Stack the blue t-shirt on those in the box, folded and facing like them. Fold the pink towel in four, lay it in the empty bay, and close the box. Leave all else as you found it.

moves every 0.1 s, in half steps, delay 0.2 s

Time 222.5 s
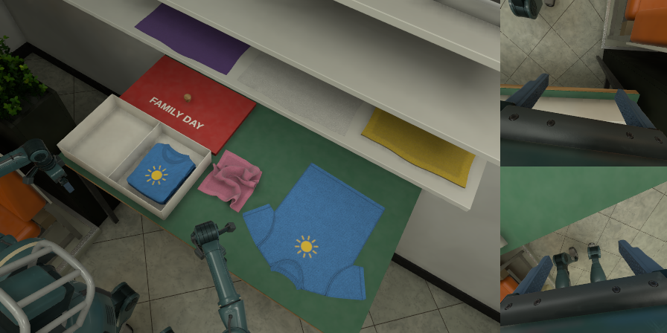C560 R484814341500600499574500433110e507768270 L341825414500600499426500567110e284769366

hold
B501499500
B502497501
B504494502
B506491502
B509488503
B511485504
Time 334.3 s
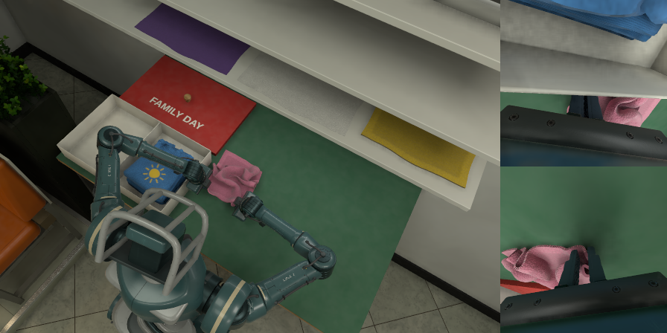C560 R509855404477589540449524418012e574790329 L474855427514597520552475582003e397777430

R501504501
R501506501
hold
R501506501499502499490
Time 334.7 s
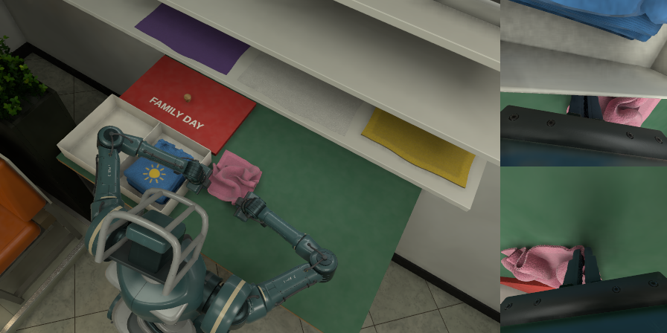C560 R510855404475588541449524417006e574791327 L474855427514597520552475582003e397777430

hold
hold
R504494496 L500490497
R509478492 L500474494
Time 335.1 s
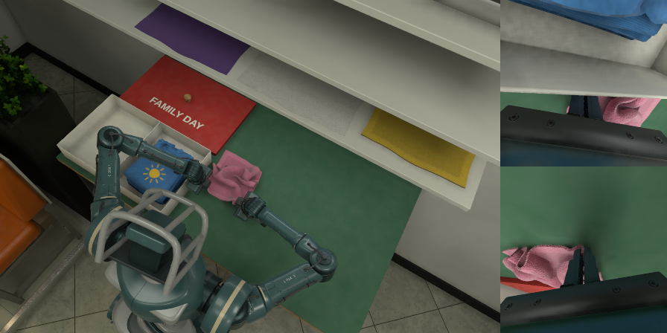C560 R510854404476588541449525418004e574791328 L474855427514597520552475582003e397777430

R516456485 L503452492
R519438479 L506440489500498503500
R525436474e518462464 L509436486
R527438471497500500500e515462461 L510440482497500503500e504482499
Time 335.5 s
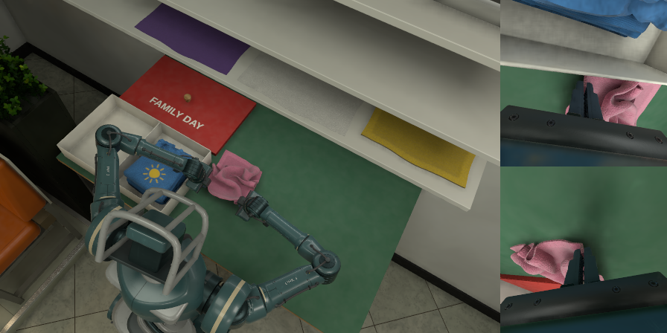C560 R513848402476588541448524418004e575788325 L474848425513597520551476582003e396774429

R529442467496500501500e515468458 L512442478e511468495
R528446462494500503500 L513446473497500503500e519460493
R529446461493500501500 L516446471497500503500
R530446460 L516446471494498503500
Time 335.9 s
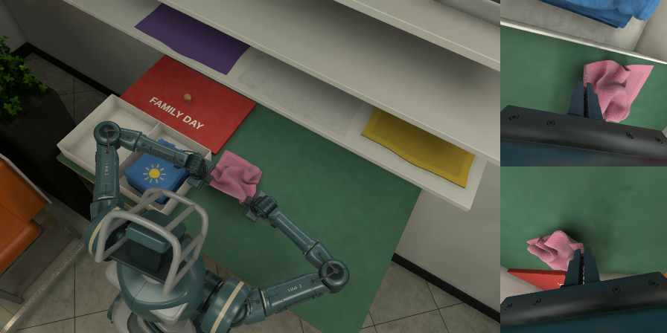C560 R518835395476589539448522417004e579781316 L476835421512598519552478583003e398768429

R526448461494500500500 L513448471494500503500
R526448458494500500500 L512448469496500504500
R525444459494500500500 L511444468497500503500
R519444459496500501500 L509444466494500500500
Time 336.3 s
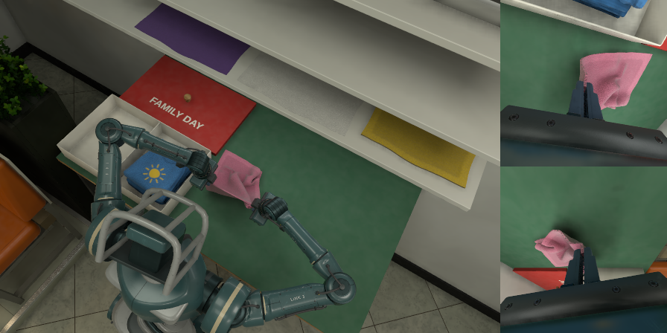C560 R524823387475590536448519417004e581776307 L480823414510598515552482584003e402762427

R515442458494500503500 L506442463494500500500e509468489
R514442456494500503500 L504444463494500500500e507466487
R511444456496500501500 L504442463494500500500
R508444456496500501500 L501442463494500500500
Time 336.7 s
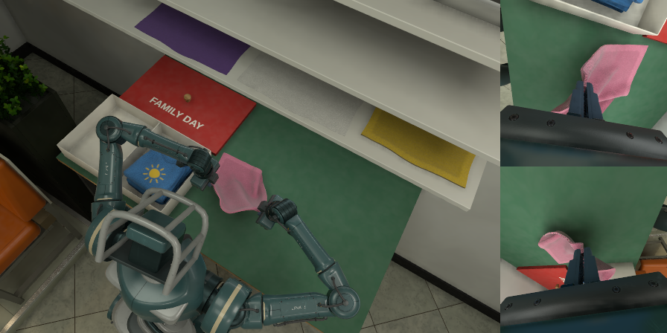C560 R529811378474591533448515416004e582773297 L481811407509599512552485584003e405756425

R505444459494500500500 L498444463494502500500
R502442459493500501500e495476477 L496444462492502500500
R502440459494500503500 L496440462492500500500
R499440462496500504500 L496440465493500498500
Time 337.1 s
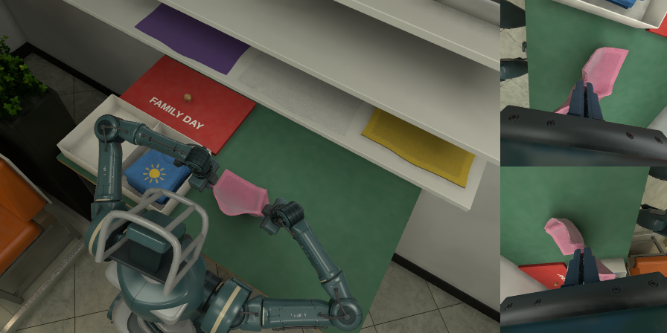C560 R530798369474592530447512416004e581770290 L481798399510599508552488584003e407750423

R498448466494500503500 L495446469494500500500
R496456473 L492456474494500500500e496478487
R495466480 L493468481494500500500
R496478487499500501500 L496478487
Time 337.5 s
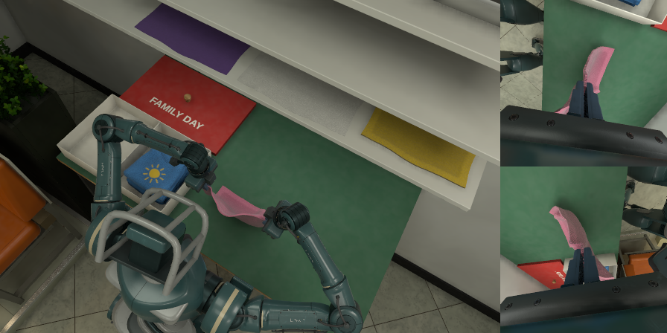C560 R530786361472592526447508416004e580766286 L480786392510599503552492585003e407745420

R499490493 L499488496
hold
R500500500499500501500 L500500500
hold
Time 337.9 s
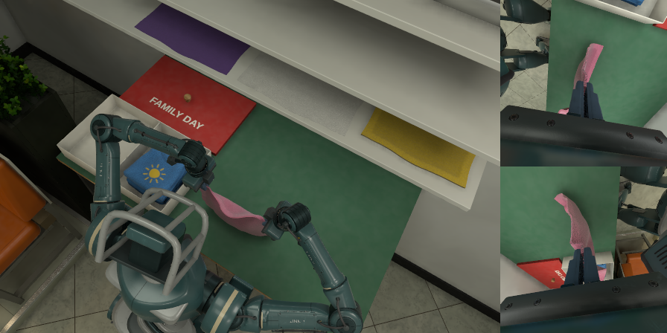C560 R530782358472592526447508415004e580764286 L480782390510599502552493585003e407742419

hold
hold
hold
hold
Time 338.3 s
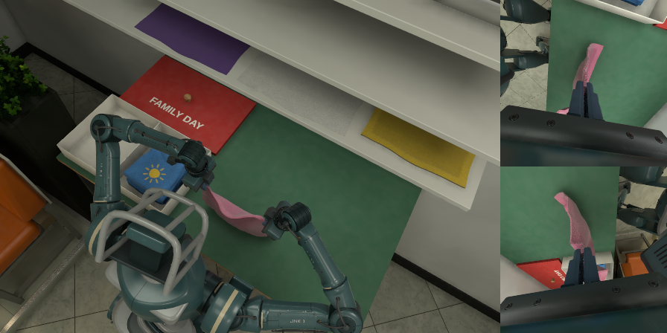C560 R530782358472592525447507415004e580764286 L480782390510599501552493585003e407742419

hold
hold
hold
hold
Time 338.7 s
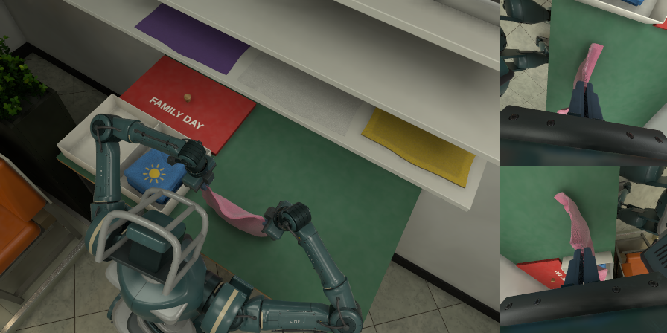C560 R530782358472592525447507415004e580764286 L480782390510599502552493585003e407742419

hold
hold
hold
R500490497499500499500 L499492499499500499500
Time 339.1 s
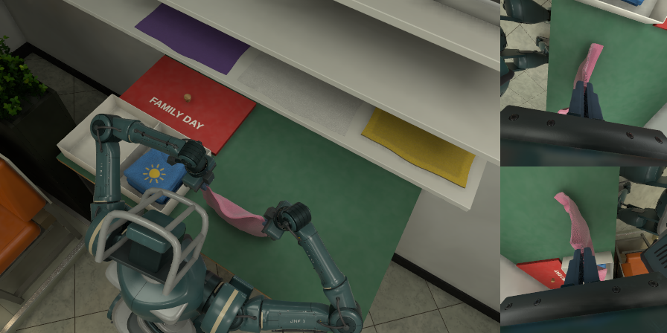C560 R530782358472592525447507415004e580764286 L480782390510599501552493585003e407742419

R502480493497500497500 L494482497
R502470487496500496500 L489468494496500499500
R503462483494500494500 L486460494496500499500
R502456482494500494500 L486456494496500499500
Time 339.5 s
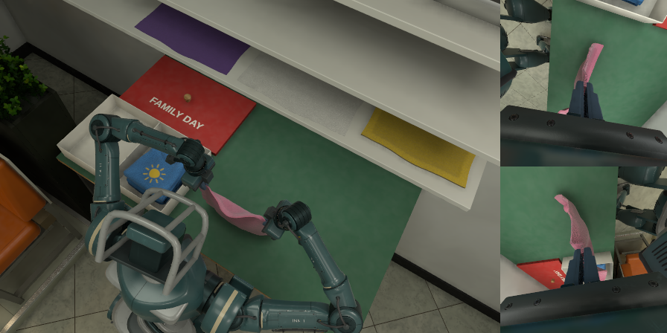C560 R530779357473593524447507415004e580763286 L479779389511599501552493585003e406742418

R502456482494500494500 L487458493497500497500
R502464484494500494500 L489462494497500497500e487486490
R503468486496500496500 L489468494
R502476490497500497500 L492478497497500500500
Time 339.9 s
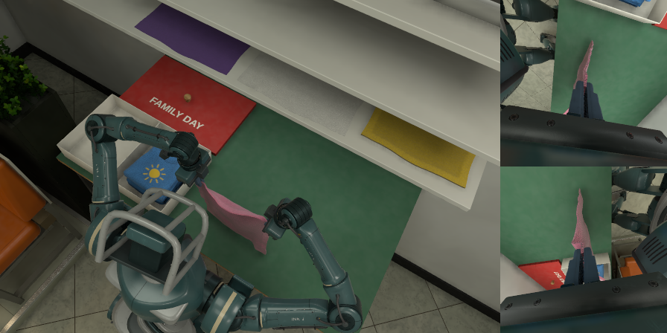C560 R530770354477595521447506415004e578759289 L476770388514599498552494585003e404740417

R502486493 L494486497
R501494499497500500500 L499492499
hold
R500500500
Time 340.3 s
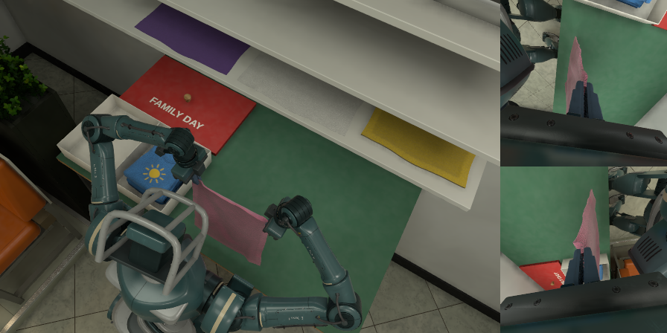C560 R531766352479596519448506415004e577756290 L474766387514599497552495585003e402738416

hold
hold
hold
hold
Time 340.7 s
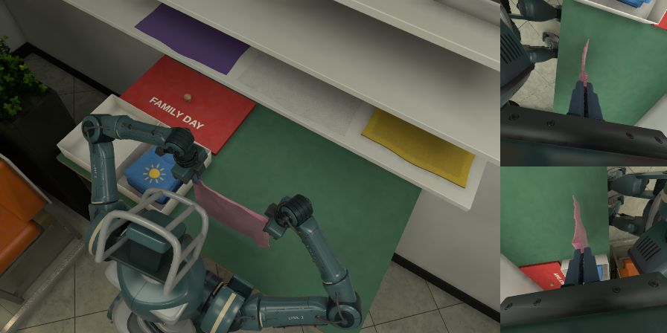C560 R531766352479596519448505415004e577756290 L475766387514599497552495585003e402738416

hold
hold
hold
hold
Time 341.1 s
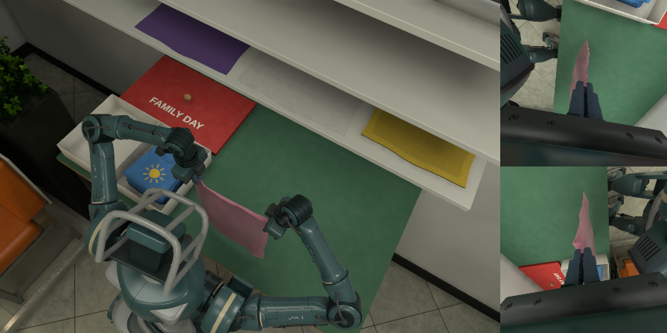C560 R531766352479596519448505415004e577756290 L475766387514599497552495585003e402738416

hold
hold
hold
hold
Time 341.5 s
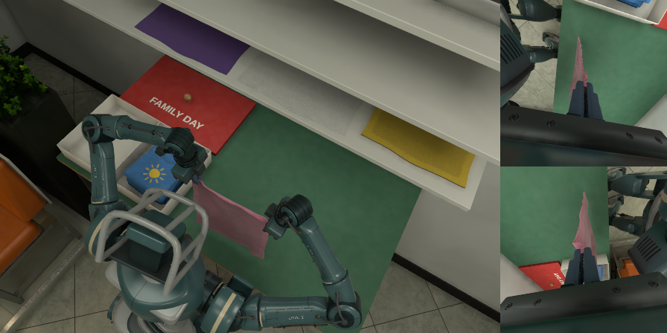C560 R531766352479596519448505415004e577756290 L475766387514599497552495585003e402738416

hold
hold
hold
hold
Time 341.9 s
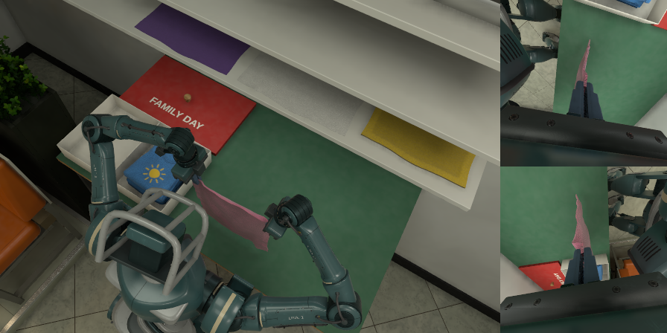C560 R531766352479596519448505415004e577756290 L475766387514599497552495585003e402738416

hold
hold
hold
hold
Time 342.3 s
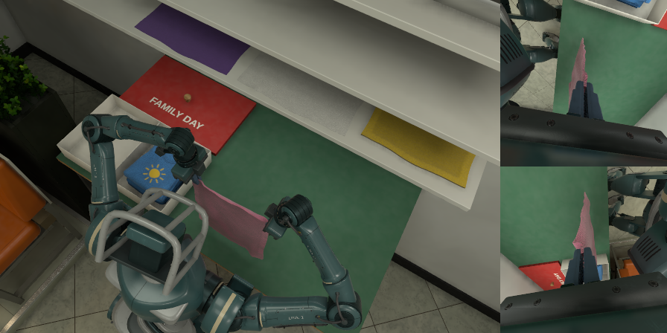C560 R531766352479596519448505415004e577756290 L475766387514599497552495585003e402738416

hold
hold
hold
hold
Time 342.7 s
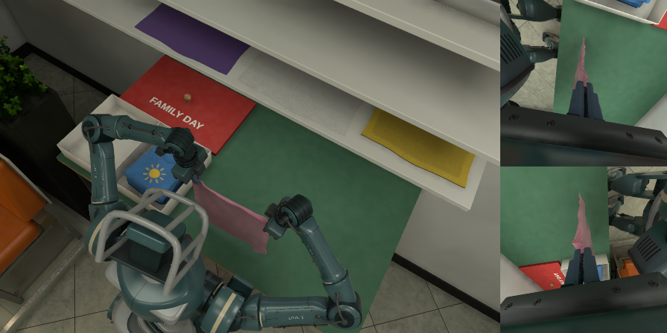C560 R531766352479596519448505415004e577756290 L475766387514599497552495585003e402738416

hold
hold
hold
hold
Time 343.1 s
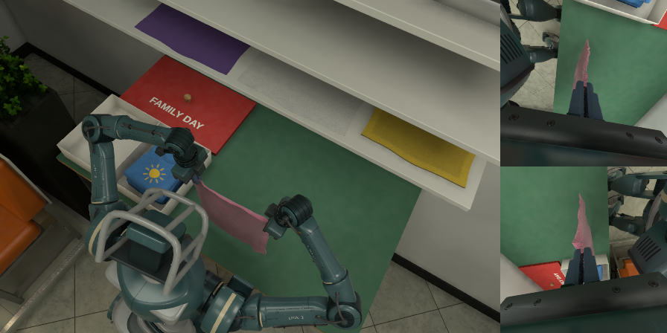C560 R531766352479596519448505415004e577756290 L475766387514599497552495585003e402738416

hold
hold
hold
hold
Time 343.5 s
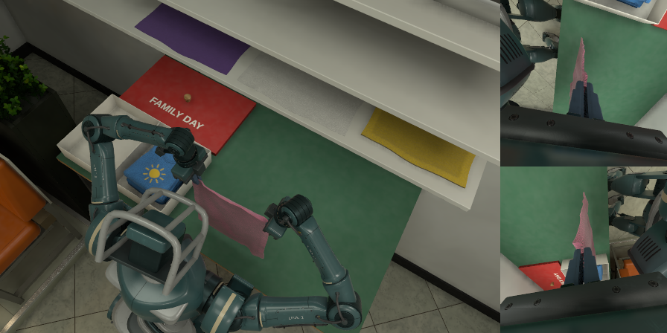C560 R531766352479596519448505415004e577756290 L475766387514599497552495585003e402738416

hold
hold
hold
hold
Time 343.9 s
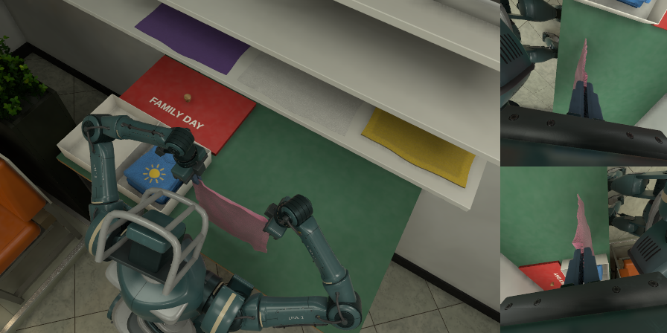C560 R531766352479596519448505415004e577756290 L475766387514599497552495585003e402738416

hold
hold
hold
hold
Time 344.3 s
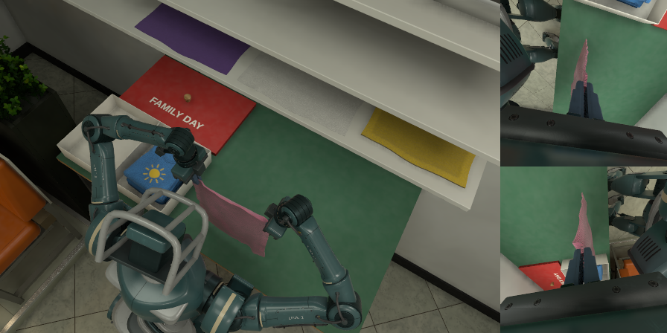C560 R531766352479596519448505415004e577756290 L475766387514599497552495585003e402738416

hold
hold
hold
hold
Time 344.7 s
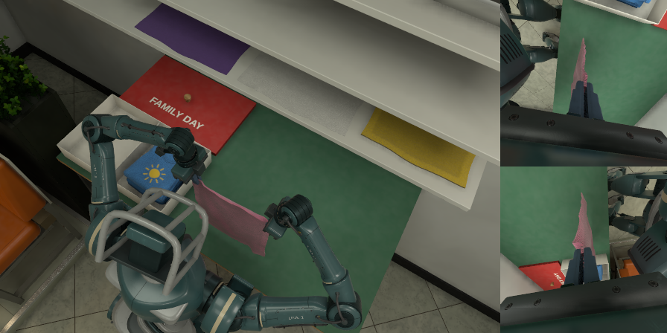C560 R531766352479596519448505415004e577756290 L475766387514599497552495585003e402738416

hold
hold
hold
hold
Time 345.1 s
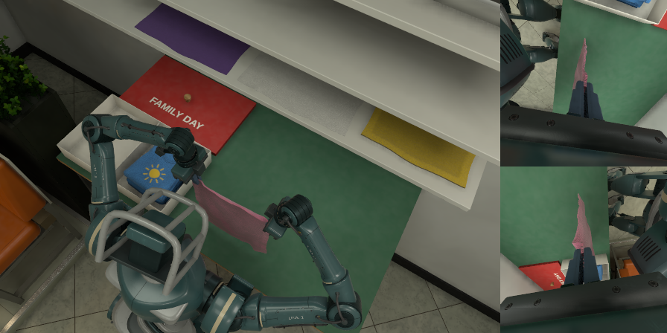C560 R531766352479596519448505415004e577756290 L475766387514599497552495585003e402738416

hold
hold
R506510506503500497500 L504510507503500497500
R512522516507500496500 L510522516509500497500
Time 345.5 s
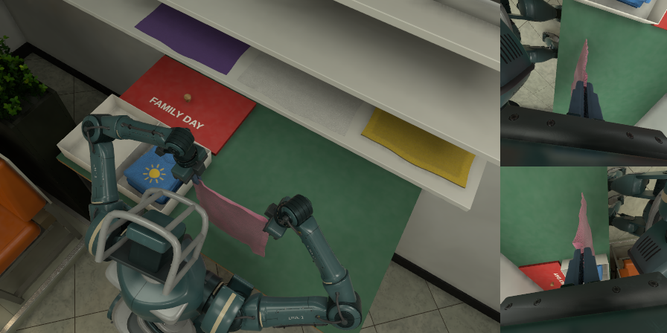C560 R531766352479596519448505415004e577756290 L475766387514599497552495585003e402738416

R519534526510502493500e504514487 L515534527511500497500
R523542533513502493500e505516485 L521542533514500497500
R523544536513500493500 L522546537513500496500
R526544536510500493500 L525544537511500495500
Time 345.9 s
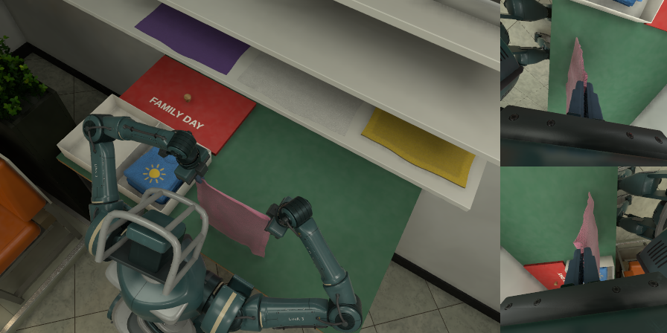C560 R534771356483596524447512416004e578758289 L477771391516599503552489585003e402739417

R526542539509500495500 L523544539509500495500
R526542539507500496500 L523542539506500497500e504516510
R525540537504500496500 L525540540506500497500
R526538539504500496500 L525538540506500497500
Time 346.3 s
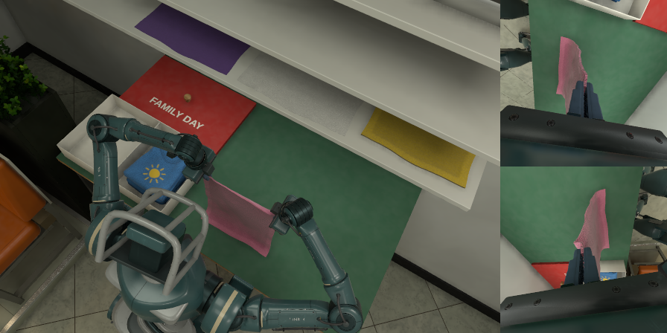C560 R539781364486594531448519417004e579762288 L482781399519598510552481583003e404743419

R526540542506500497500 L523540541506500497500
R525540543507500496500 L525540543507500496500
R526538542 L526540542507500496500
R526538542504500496500 L525540540
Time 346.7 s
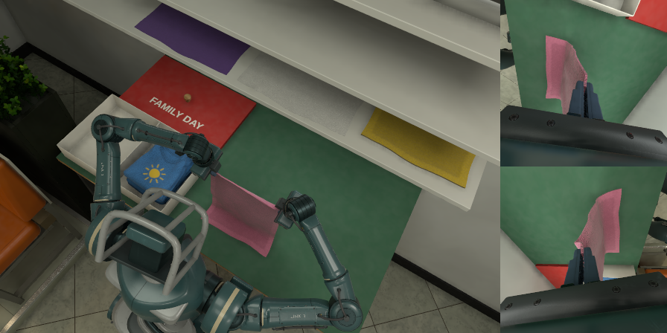C560 R544790373488593534449523417004e580766290 L487790408521597514551477583003e405747422

R525540540 L525540540
R526540539 L523540539e513516507
R526540539499502501500 L523540539499500501500
R525538537496502504500 L523538539497500503500
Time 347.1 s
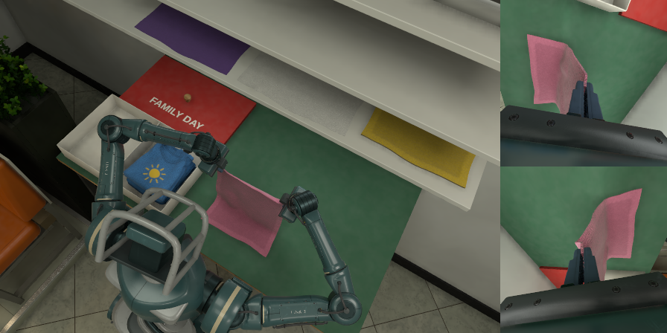C560 R549798381490593536449526418004e581769294 L493798417522596516551475582003e408753424

R525538537494500503500e498502530 L523540539496500501500
R523540539496500501500 L523540539496500501500
R523538539497500503500 L523540539497500503500
R526540539496500504500 L525540540496500504500
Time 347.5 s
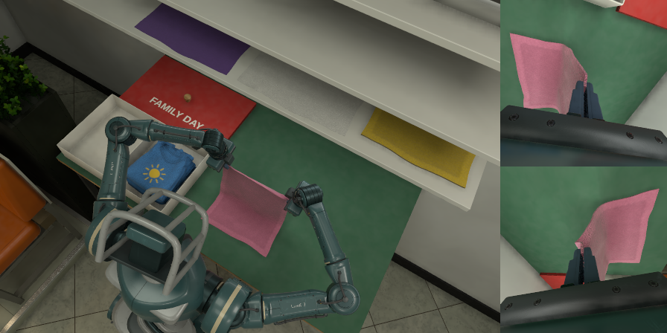C560 R555807390488594532449522417004e581771300 L498807425520597513552478583003e412757426

R526538539494500503500 L523540539494500503500
R525540537494500503500 L522540537494500503500
R523540536493500504500 L522540537493500504500
R522542534490500507500 L522540537490498507500e540520498
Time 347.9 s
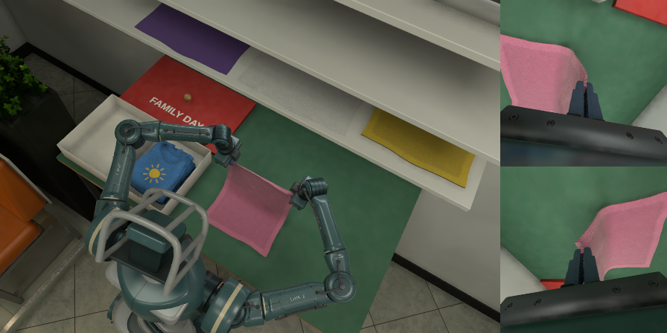C560 R560815398485595529448517416004e581773307 L503816433518598509552483584003e418763427

R522542534487500507500 L521542536489498508500
R522540534487500507500 L522540534489500508500
R521536530490502507500 L518538530489500508500
R515530524491502505500 L515530524491500505500
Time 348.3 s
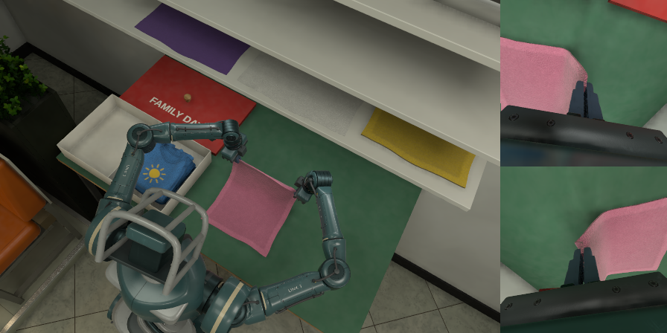C560 R565824406480596521448508415004e578776317 L508825441513599501552492585003e426768427

R511522517493500504500 L511522517493500504500
R508514511494500503500 L507514513
R506508506 L503506506499500501500
L501502501
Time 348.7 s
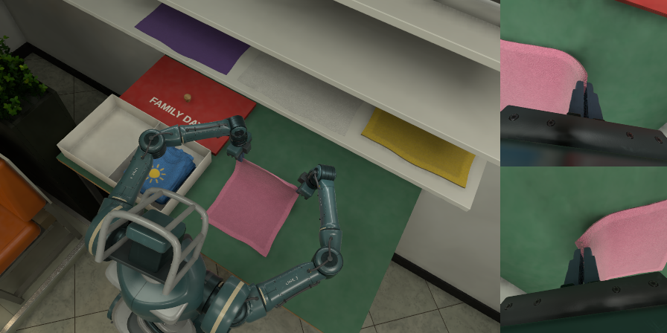C560 R568830411477596515447501415004e575779326 L511831446509599494553500585003e434774425

R500498500
hold
hold
hold
hold
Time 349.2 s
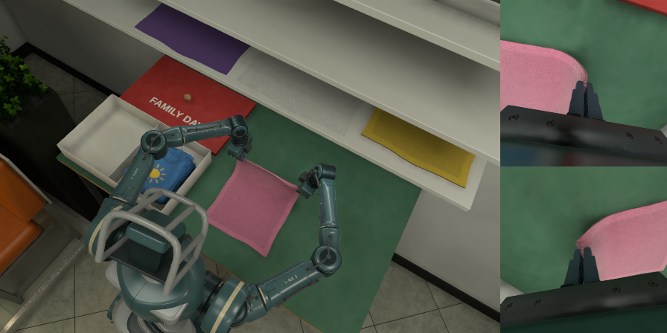C560 R568831411477596515447500415004e574780328 L511831446509599494553500585003e436775425

R496492493 L494492494501500501500
R492482483501500499500 L489482486504500501500
R484472471504500496500 L482472473506500500500
R478468463506500497500 L477468464506500500500
R475472457506500497500 L473472457506500500500e460466505
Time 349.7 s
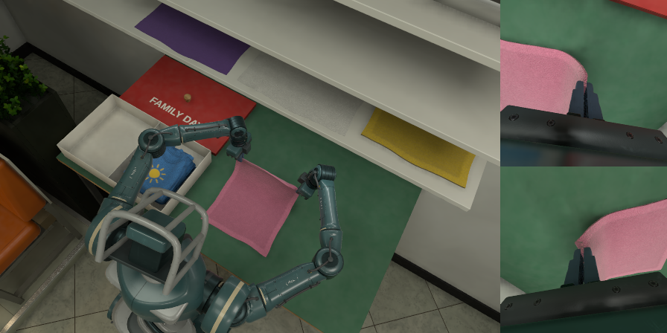C560 R567828409477596516447501415004e575779326 L510829444509600496553498585003e434773426

R473478454507500496500 L473478454507500499500e460472505
R471482453506500494500 L470482454507500499500e460478505
R471486453504500496500 L470486454506500497500
R471492453506500497500 L471490456507500496500
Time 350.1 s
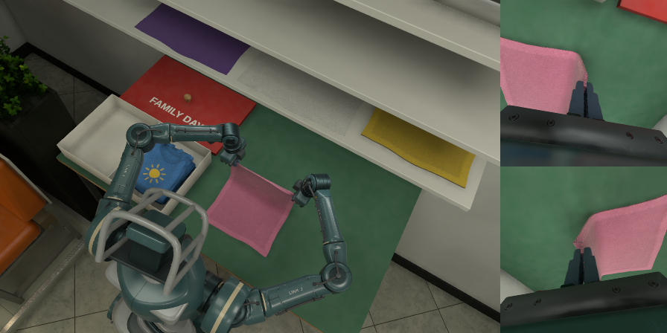C560 R561823400480596521447508416004e579777315 L504823435510599502553493585003e425767427

R473494451507500496500 L471494453507500496500
R473498451507500496500 L471498453507500496500
R471504453506500494500 L468504453506500497500
R471514453506500494500 L470512454506500497500e475490500
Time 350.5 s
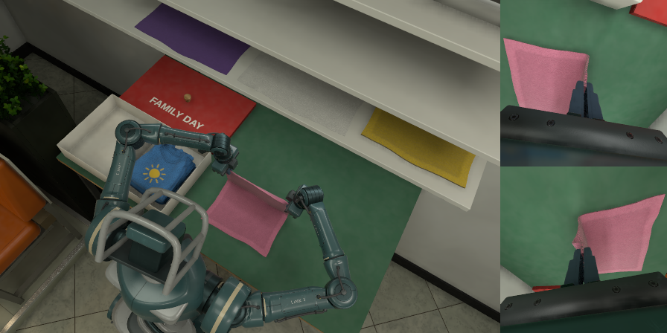C560 R555821389483595526447513416004e582776304 L498821425513599508552487584003e417764428

R474520456507500496500 L473520457506500497500
R474526456506500497500e499502456 L473524457506500497500
R474528458504500496500e499502459 L474528458506500497500
R475530460506500494500 L474532461506500497500
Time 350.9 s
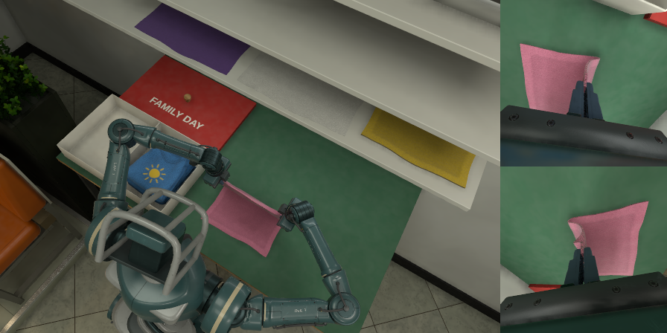C560 R549824379486594530448519417004e582778293 L492824415515598512552482584003e412763428

R477534461506500497500 L475534460506500497500
R479538464504500499500 L478536463504500496500
R481542466503500497500 L478542466503500497500
R481544469504500496500 L479544470504500499500
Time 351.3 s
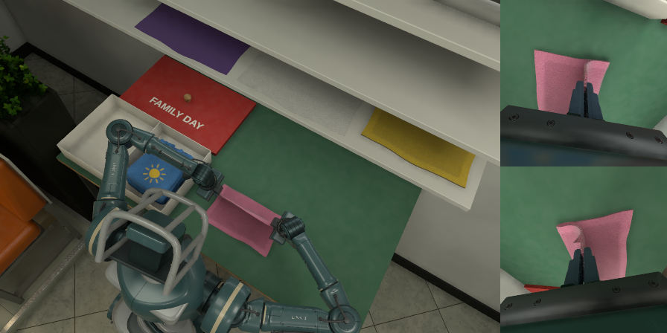C560 R543831371488593534448523418004e582779285 L486831406518597516551477583003e410764428

R482546470504500496500 L481546471504500499500e511514503
R484548471504500496500 L484548471506500497500e513514504
R486548474506500497500 L484548474
R489544477 L486544480503500497500
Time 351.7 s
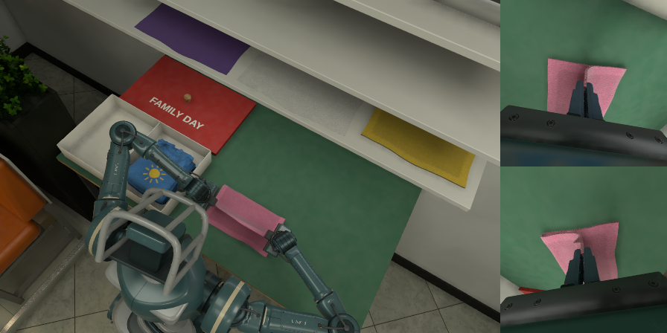C560 R539841364491593537449527418004e581783279 L482841400520596519551474582003e411768429

R490536481503500497500 L490536484503500497500
R493528487 L492528489504500499500
R496518493 L495518491
R500508497501500499500 L497508497
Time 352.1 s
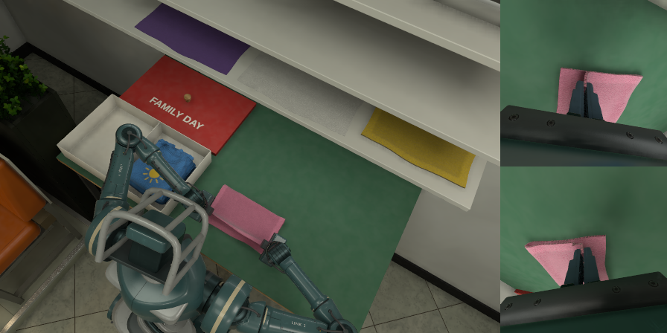C560 R537850359492592539449530419004e580786275 L480850395522595521550471581003e414773430

hold
hold
R500500500
R500500500500500500510 L500500500501500499510
R500500500500500500508 L500500500501500499509
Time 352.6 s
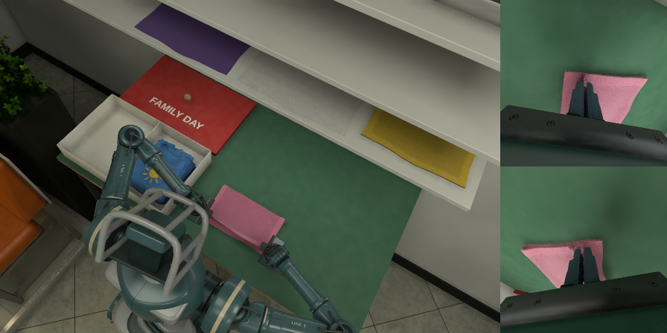C560 R536851359492591540450531419004e580787274 L479851395521595522550470581003e415774430

L500498500
R500498500
R500498500500500500510 L500498500500500500510
R497498497 L497498497499500501500
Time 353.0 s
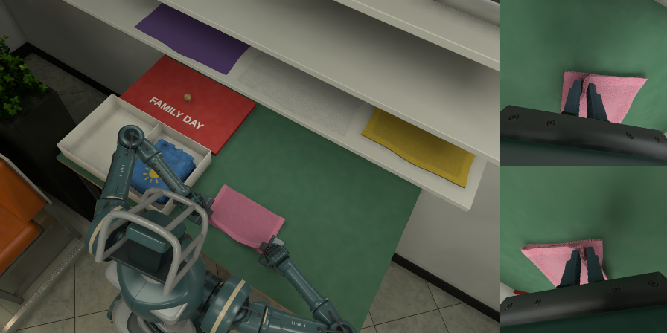C560 R536851359492591540449531419012e580787274 L479851395522595522550469581012e415774430

R496496493497500503512 L496496493497500503511
R492496486493500504500 L492496486493500504500
R486494480490500507500 L488494479489500505500
R485490479489500508500 L485490479487500507500
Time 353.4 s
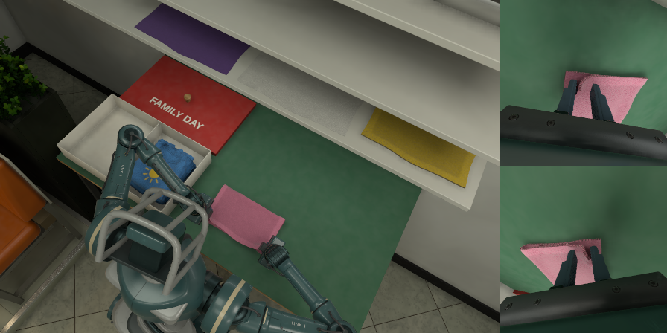C560 R536851358492592539449530419024e580787274 L479851394521595521550471581024e415774430

R488484479487500507506 L486484480489500508506
R490470484489500505500 L490470484490500507500
R495454491491500505508 L496454493491500505508
R499442499494500506500 L500442500493500504500e487464493
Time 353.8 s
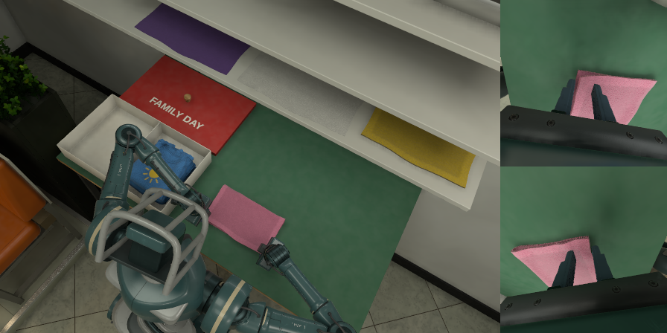C560 R533848354487594531448520417030e580786273 L476848390516598513551480584030e413773430

R503444506496498504500 L503444506496500504500e487464493
R503464506 L504464504e493476496
L501488501
hold
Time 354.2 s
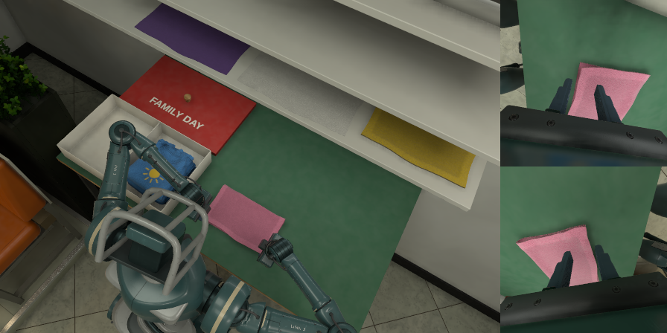C560 R533837353483595526448514416038e580783273 L476837389513599508552486584038e410766429

hold
R500500500
B500500499
B499498489
B498494471
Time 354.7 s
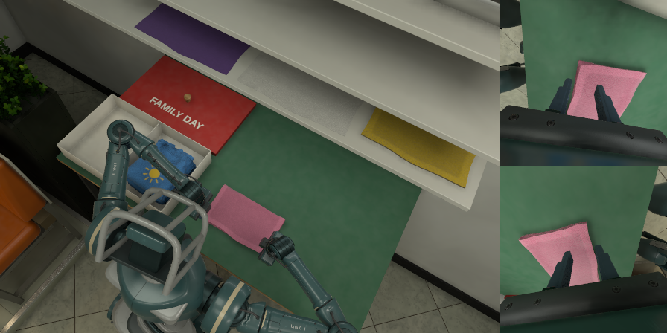C560 R533836353483595526448514416038e580782274 L476836389513599508552487584038e410765429

B498489454
B497487446
B497488449
B498491460
